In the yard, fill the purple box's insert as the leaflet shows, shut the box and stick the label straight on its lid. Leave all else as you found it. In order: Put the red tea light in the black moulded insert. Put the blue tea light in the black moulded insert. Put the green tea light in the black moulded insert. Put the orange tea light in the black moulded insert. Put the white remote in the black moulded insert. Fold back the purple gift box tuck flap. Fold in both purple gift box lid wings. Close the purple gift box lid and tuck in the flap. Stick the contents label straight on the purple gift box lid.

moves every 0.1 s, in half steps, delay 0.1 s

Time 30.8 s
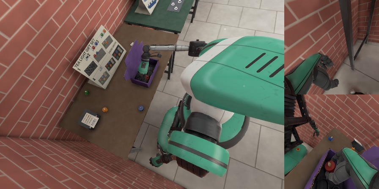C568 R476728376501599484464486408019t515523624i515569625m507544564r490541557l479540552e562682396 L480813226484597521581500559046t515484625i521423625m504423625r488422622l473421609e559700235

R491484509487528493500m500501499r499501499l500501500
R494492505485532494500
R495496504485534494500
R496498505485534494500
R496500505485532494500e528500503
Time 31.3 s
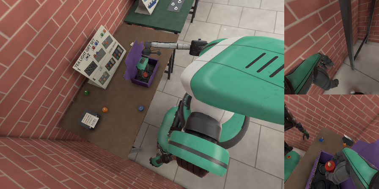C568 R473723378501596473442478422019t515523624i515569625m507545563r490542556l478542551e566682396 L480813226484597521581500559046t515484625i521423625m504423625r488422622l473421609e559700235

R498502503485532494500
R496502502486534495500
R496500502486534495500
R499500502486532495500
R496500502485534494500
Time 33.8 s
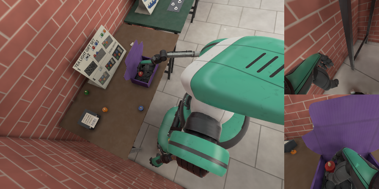C568 R466722380456570444421499561019t515523624i515569625m507545562r490542556l478542551e592688386 L480813226484597521581500559046t515484625i521423625m504423625r488422622l473421609e559700235

hold
hold
hold
R488516499501504498500
R477530501501506498500
R471546499501506498500
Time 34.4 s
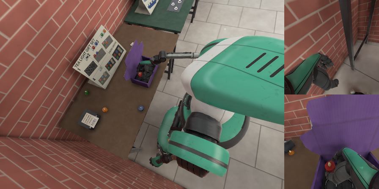C568 R465723380456571445422500562019t515523624i515569625m507545562r490542556l478542551e590689385 L480813226484597521581501559046t515484625i521423625m504423625r488422622l473421609e559700235

R474556498503506500500
R483552500
R494540501501502498500
R499522502
hold
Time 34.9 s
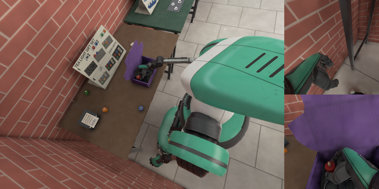C568 R460735380455572447424500565019t515522624i515569625m507545562r490542556l478542551e585694380 L480813226484597521581500559046t515484625i521423625m504423625r488422622l473421609e559700235

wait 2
R500504500
R500506500
R500508500
R500510500
R500510500
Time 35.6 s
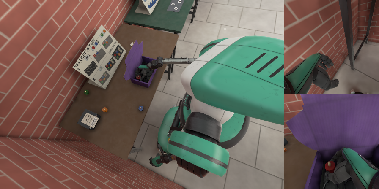C568 R460736380455572447424500565019t515522624i515569625m507545562r490542556l478542551e584695380 L480813226484597521581500559046t515484625i521423625m504423625r488422622l473421609e559700235

R500508500
R500508500
R500510500
R500502500
hold
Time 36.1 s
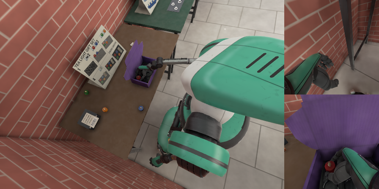C568 R460737380455572448424500565019t516522624i515569625m507545562r490542556l478542551e584695380 L480813226484597521581501559046t515484625i521423625m504423625r488422622l473421609e559700235

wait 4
Rt500512498i501490498r500501500
Rt500505499i501496499
Rt500499500i500501500r500499500
Rr500499500
Rt500498500i500501500
Rt500498500i500502500
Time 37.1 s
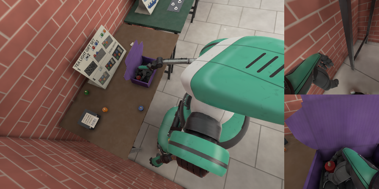C568 R460737380455572447424500565021t516521624i515570625m507545562r490542556l478542551e584695380 L480813226484597521581500559046t515484625i521423625m504423625r488422622l473421609e559700235

Rt500496500i500504500
Ri500504500
Rt500498500m500499502r500500501l500499501
Rm500499506r500499504l500500503
Ri500501500l500499504
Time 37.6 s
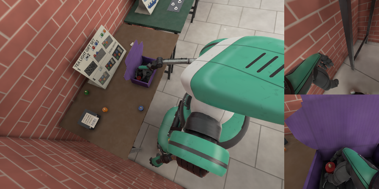C568 R460737380455572447424500565028t516517624i515575625m507545563r490542557l478542551e584695380 L480813226484597521581500559046t515484625i521423625m504423625r488422622l473421609e559700235

Rm500500506r500499507
Rm499500506l501497504
Rr500500504l501498503
Rt499500500m500500503r500500502l501499503
hold
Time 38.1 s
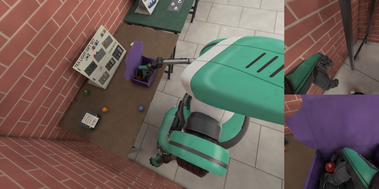C568 R460737380455572447424500565028t516517624i515576625m506544573r490540565l479539557e584695380 L480813226484597521581500559046t515484625i521423625m504423625r488422622l473421609e559700235

R500488500m500500501
R502470501l500500501
R501458506
R500454507
R498452513
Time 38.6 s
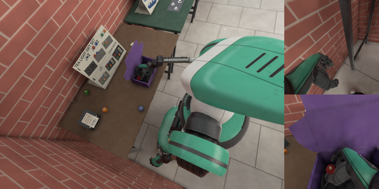C568 R460733380455572447424500565028t515517624i515576625m506544574r490540566l479539559e585694381 L480813226484597521581500559046t515484625i521423625m504423625r488422622l473421609e559700235

R499454514
R505460504500498500500
R512466487500494500500
R519476457501486498500
R524484433500478497500
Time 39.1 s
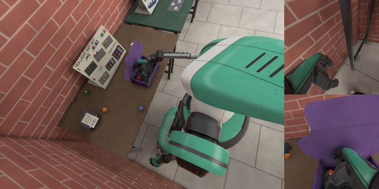C568 R461720381456572447423500564028t515517624i515576625m506544574r490540566l479539559e586691384 L480813226484597521581500559046t515484625i521423625m504423625r488422622l473421609e559700235

R525492414500470500500
R523496403500464503500
R518504397501462506500
R513510393501464508500
R506522393506464505500
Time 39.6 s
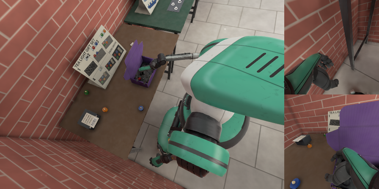C568 R467717358471573438409498541028t515517624i515576625m506544574r490540566l479539559e588689386 L480813226484597521581501559046t515484625i521423625m504423625r488422622l473421609e559700235

R497530394512466501500
R491536400515470496500
R488538405516472492500
R486532423514478491500
R490524446509486494500
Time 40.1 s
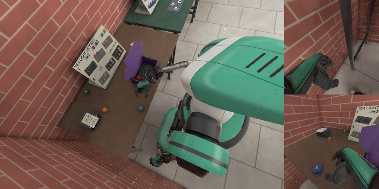C568 R467725331490579439401497512028t515517624i515576625m506544574r490540566l479539559e578695381 L480813226484597521581501559046t515484625i521423625m504423625r488422622l473421609e559700235

R495514469505494496500
R499506487501498498500
hold
hold
R495514489t500499500i500502500
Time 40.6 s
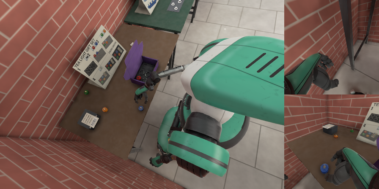C568 R466728323497582443400500505028t515517624i515576625m506544574r490540566l479539559e572697378 L480813226484597521581500559046t515484625i521423625m504423625r488422622l473421609e559700235

R489526477t500497500i500504500
R486540468
R489548467
R494546474
R498536486
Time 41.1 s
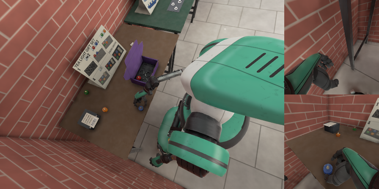C568 R464735317497582442400500505032t515514624i515580625m506544574r490540566l479539559e570700373 L480813226484597521581500559046t515484625i521423625m504423625r488422622l473421609e559700235

R499522494500500500500
hold
hold
hold
Rt500507500i500495500
Rt500511500i500489500
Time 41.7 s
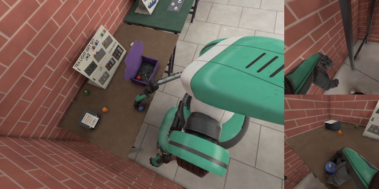C568 R464740315497582442400500505032t515514624i515580625m506544574r490540566l479539559e570701371 L480813226484597521581500559046t515484625i521423625m504423625r488422622l473421609e559700235

Rt500504500i500497500
Rt501508499i501493499m500500498r500500498l500501498
Rt500502500i500497500m500500501r500500501l501500500
Rt500503500m500500501r500500501l500500501
Rm500500501r500500501l500500501
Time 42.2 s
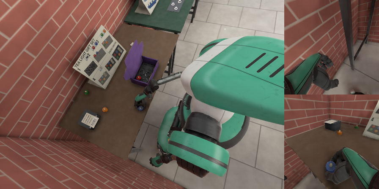C568 R464740315497582442400500505020t515523624i515572625m506544574r490540566l479539559e570701371 L480813226484597521581500559046t515484625i521423625m504423625r488422622l473421609e559700235

Rt501507498i501493498m500500497r500500497l500501498
Rt501512497i501489497
Rm500500497r500500497l501501497
R500490500t501512498i501488498m500500497r500500497l501501498
R500470500m500500497l501500498
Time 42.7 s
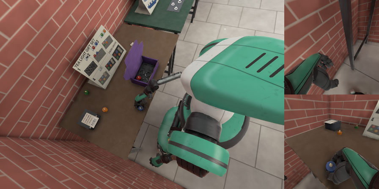C568 R464740315497582442400500505018t515524624i515571625m506544571r490540563l479540557e570701371 L480813226484597521581500559046t515484625i521423625m504423625r488422622l473421609e559700235

R501450516500502500500m500500497r500500497l500500498
R501440543499510502500m500500497r500500497l500500498
R504436567496518502500
R503438581492522504500m500500497r500501497l500501498
R501444587491524506500
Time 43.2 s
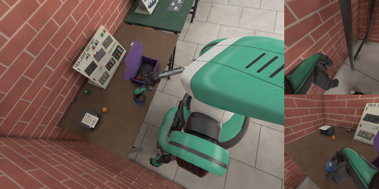C568 R464725326490581442401499515018t515524624i515571625m506544566r490540559l479540554e572699376 L480813226484597521581500559046t515484625i521423625m504423625r488422622l473421609e559700235

R500448592490528503500m500500497l500501498
R504458594493532503500
R508468597493534503500m500501498r500501499
R512480600497534500500
R515492602501534498500
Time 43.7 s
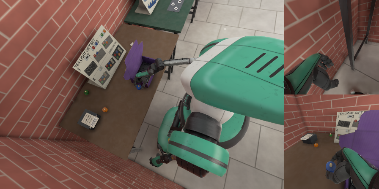C568 R464714348473576441408498539018t515524624i515571625m506544563r490541557l478542551e583694382 L480813226484597521581500559046t515484625i521423625m504423625r488422622l473421609e559700235

R518504602504536495500r499501499
R521514601505536494500
R522522600506534495500
R523528601507534493500
R521532597505530494500
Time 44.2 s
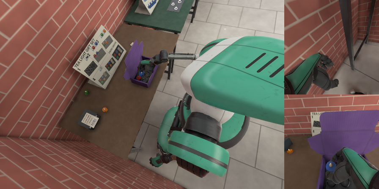C568 R469714376459579454425499566019t515524624i515571625m506545562r490542556l478542551e592691382 L480813226484597521581500559046t515484625i521423625m504423625r488422622l473421609e559700235

R522532590504526495500
R516530576504520495500
R512524555501512496500
R507514535501506498500
R504508515
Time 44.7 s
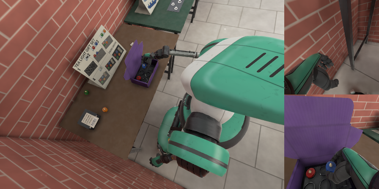C568 R473722399454582465440500580019t515524624i515571625m506545562r490542556l478542551e594691381 L480813226484597521581500559046t515484625i521423625m504423625r488422622l473421609e559700235

R500504503500502500500
hold
hold
R500502500
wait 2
R487512491
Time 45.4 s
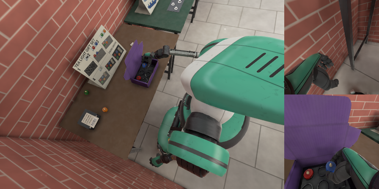C568 R474722400454582466441500581019t515524624i515571625m506545562r490542556l478542551e595691381 L480813226484597521581500559046t515484625i521423625m504423625r488422622l473421609e559700235

R474524478
R462540470
R461548472502502501500
R472548480
R487540491
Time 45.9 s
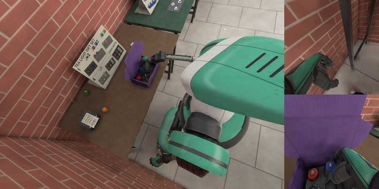C568 R467729395454582466441500581019t515524624i515571625m506545562r490542556l478542551e588696377 L480813226484597521581500559046t515484625i521423625m504423625r488422622l473421609e559700235

R497524498t500512497r500501500
hold
hold
hold
hold
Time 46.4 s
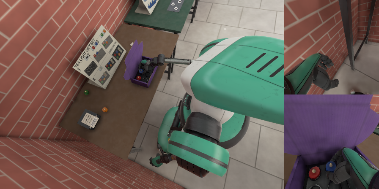C568 R465735393453582467441500581018t514524624i515571625m506545562r490543556l478542551e586697375 L480813226484597521581501559046t515484625i521423625m504423625r488422622l473421609e559700235

R502504501
R502506501
R502508501500500497500
R501510498
R500510500500500500500
R500512500
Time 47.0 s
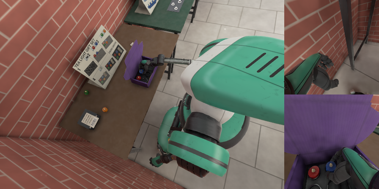C568 R465736393454582466441500581018t514524624i515571625m506545562r490543556l478542551e586697375 L480813226484597521581500559046t515484625i521423625m504423625r488422622l473421609e559700235

R500512500
R500512500
R502514501
R500502500
hold
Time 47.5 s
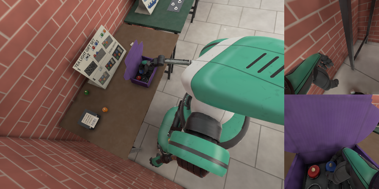C568 R465737393453582467441500581018t515524624i515571625m506545562r490543556l478542551e586698374 L480813226484597521581501559046t515484625i521423625m504423625r488422622l473421609e559700235

hold
hold
hold
hold
Rt501506499i501493499
Rt500501500i500499500
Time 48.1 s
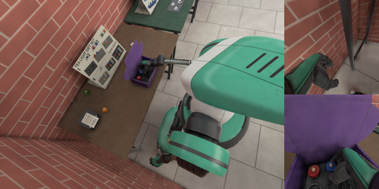C568 R465737393454582466441500581018t514524624i515571625m506545562r490543556l478542551e586698374 L480813226484597521581500559046t515484625i521423625m504423625r488422622l473421609e559700235

Rt500499500i500501500
Rt500499500i500502500
Rt500498500i500502500
R500502500t500497500i500503500
Rt500496500i500504500
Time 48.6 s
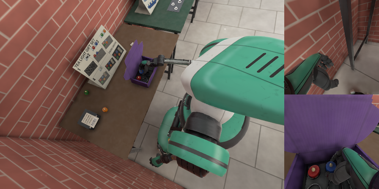C568 R465737393454582466441500581022t515522624i515573625m506545562r490543556l478542551e586698374 L480813226484597521581500559046t515484625i521423625m504423625r488422622l473421609e559700235

hold
Rt500497500i500501500m500499504r500499502l500499501
Rm500498507r500498506l500500503
Rm500499509r500499504l500499503
Rr500497504l501497504
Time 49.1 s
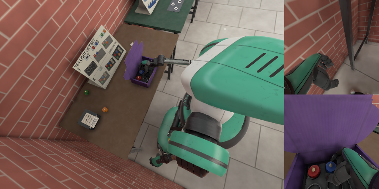C568 R465737393454582466441500581027t514518624i515577625m506543566r490542558l478541552e586698374 L480813226484597521581500559046t515484625i521423625m504423625r488422622l473421609e559700235

Rm500501505r500498504l501498504
Rl501499503
hold
R502494501t501500500r500501502l500500502 L503498492
R502474501 L509490474498498499500e513488458
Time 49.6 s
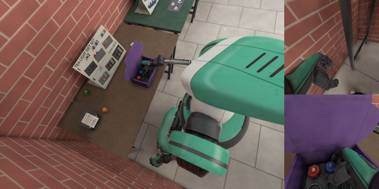C568 R465737393454582466441500581028t514517624i515576625m506544574r490539564l479539558e586698374 L480813226484597521581500559046t515484625i521423625m504423625r488422622l473421609e559700235

R506458505 L517476456496496495500e522476422
R516448509 L529462447495492489500e528462397
R525444516 L547462452495488484500e526452393
R540440524500502500500 L567474469494484478500e517454409
R545432530500508500500 L583492481494478478500e510462435
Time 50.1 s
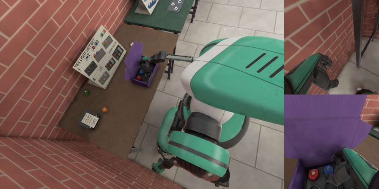C568 R469726395454582467442500581028t515517624i515576625m506544574r490540566l478539559e590695378 L487805217490598517577497563046t515484625i521423625m504423625r488422622l473421609e564693216

R540418527499518502500 L589512486493476483500e504476461
R531408529496528505500 L592526485494474488500e498488479
R522408538495532506500 L591536487491474491500e494498491
R515412548496534509500 L589542486490474497500e494508505
R513418557496536509500 L586546483487474501500e485518511
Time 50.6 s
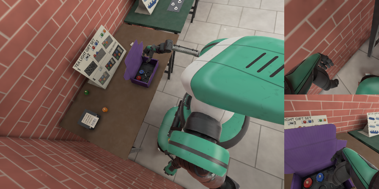C568 R478703404446580475458500591028t515517624i515576625m506544574r490540566l478539559e595692380 L511809213501599511560491579046t515484625i521423625m504423625r488422622l473421609e565687206

R513420564494536508500 L580548481487476501500e480522518
R514424569494536508500 L569546473490480500500e484524525
R518430575494536508500 L558540475494484498500e489520529
R523438578495536506500 L544530477495490496500e492514521
R529446583495536504500 L527520487497494498500
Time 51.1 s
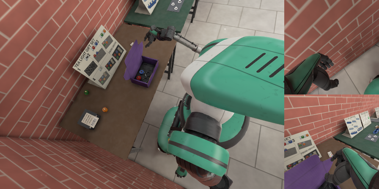C568 R481682422434574491489502599028t515517624i515576625m506544574r490540566l478539559e587692384 L531820206499600501543499590046t515484625i521423625m504423625r488422622l473421609e561693212

R535456585494536501500 L512510494
R543466588494534498500
R548480587496534495500e492474529
R553492583497534493500e500474527
R555504577497532490500
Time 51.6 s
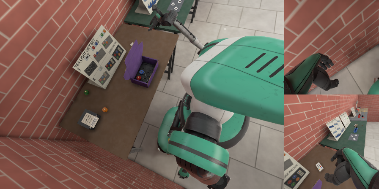C568 R491671445434574508521507598028t515517624i515576625m506544574r490540566l478539559e581687391 L534823204500600500541500591046t515484625i521423625m504423625r488422622l473421609e560694213

R549512565497526490500
R538514547497520493500
R523512526499512494500
R511506513500506497500
hold
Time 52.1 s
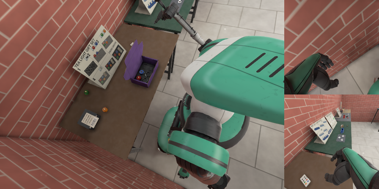C568 R503673461442579520541508591028t515517624i515576625m506544574r490540566l478539559e581684394 L534823204500600500541500591046t515484625i521423625m504423625r488422622l473421609e560694213

hold
hold
B500500502
B501501508
B503502516
B505503526
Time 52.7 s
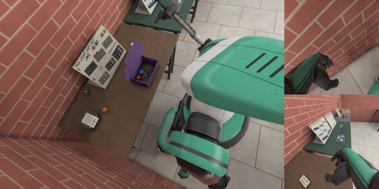C568 R502673461442579520541508591028t515517624i515576625m506544574r490540566l478539559e580684394 L534823204500600500540500591046t515484625i521423625m504423625r488422622l473421609e561694213

B507504535
B509506544
B510507552
B511507560
B512508567
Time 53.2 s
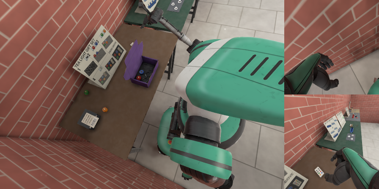C568 R473673451440579511528508596028t515517624i515576625m506544574r490540566l478539559e560684396 L542822201500600500527500596046t515484625i521423625m504423625r488422622l473421609e567694214

B513509572
R499502498 B513510576
B514510580
B515510582
B515511583
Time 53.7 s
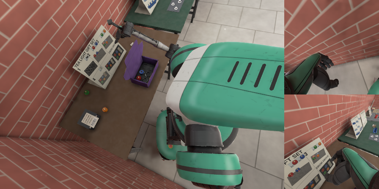C568 R425673421439579495501508600028t515517624i515576625m506544574r490540566l478539559e523684391 L557823199500600500500500600046t515484625i521423625m504423625r488422622l473421609e578694218

B515511583
B515510582
B514510580
B514510577
B513509573
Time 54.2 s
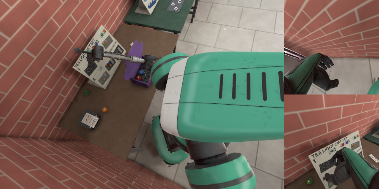C568 R381673373444579477471508596028t515517624i515576625m506544574r490540566l478539559e484684375 L575823201500600500470500595046t515484625i521423625m504423625r488422622l473421609e588694226

B512508567
B511508560
B510507553
B508506546
B507504537
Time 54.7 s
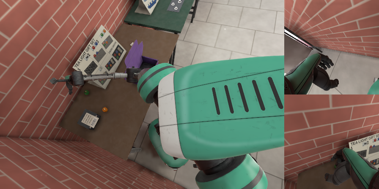C568 R360673332450579465451508587028t515517624i515576625m506544574r490540566l478539559e458683354 L586823206500600500450500587046t515484625i521423625m504423625r488422622l473421609e595694233

B505503527
B503502518
B502501509
hold
hold
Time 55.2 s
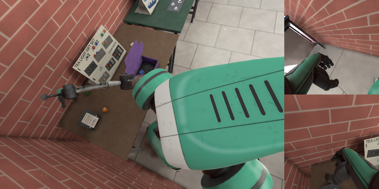C568 R353673309454579460442508581028t515517624i515576625m506544574r490540566l478539559e450683344 L592823209500600500441500581046t515484625i521423625m504423625r488422622l473421609e597694237

R498520514500504498500
R499540530500510498500
R499562546502520496500
R498574558503528494500
R497582564503534492500e522514502
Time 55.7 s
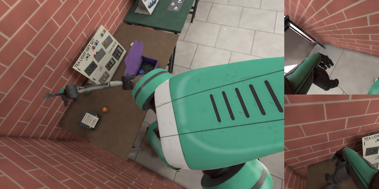C568 R353680315453580464448508585028t515517624i515576625m506544574r490540566l478539559e453686345 L592823209500600500441500581046t515484625i521423625m504423625r488422622l473421609e597694237

R497588566503536488500e514510502
R495588568506534487500e504504496
R495586568508532483500e497502494
R495584566510532481500e487496491
R495586564510532481500e481494488
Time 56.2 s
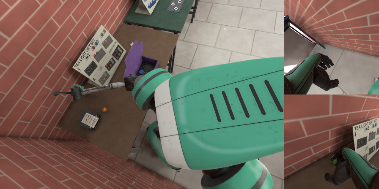C568 R352703334453587482477508597028t515517624i515576625m506544574r490540566l478539559e456688344 L592822209500600500441500581046t515484625i521423625m504423625r488422622l473421609e597694237

R493580564510530483500e477492487
R495576560510526485500
R497558548509520489500
R498540534507512493500
R498522518502506496500
